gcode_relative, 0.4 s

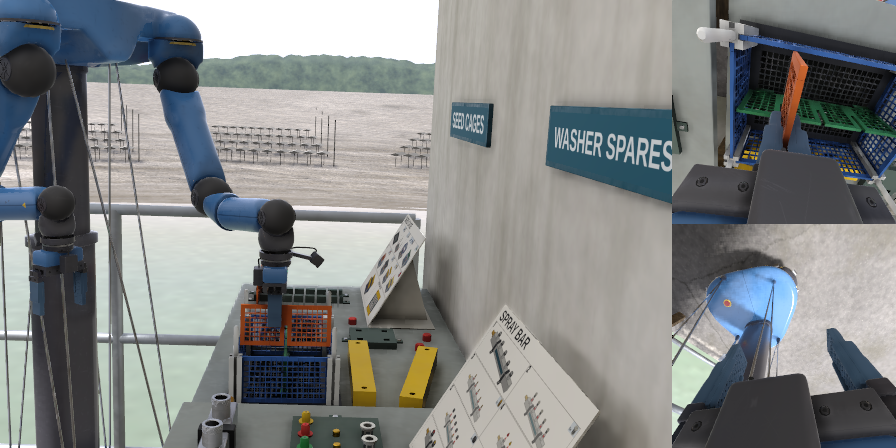R 165 -216 995, 0 0 -100, 0 -100 0, 94. L 587 6 990, 0 0 -100, -59 81 1, 8. Base. Camera 1493 -1158 1459, -54 83 -17, 83 55 4

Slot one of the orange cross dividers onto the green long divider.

T2 G91 G1 X0.1 Y0.1 Z-9.8 A0.0 B0.0 C0.0 S0.0
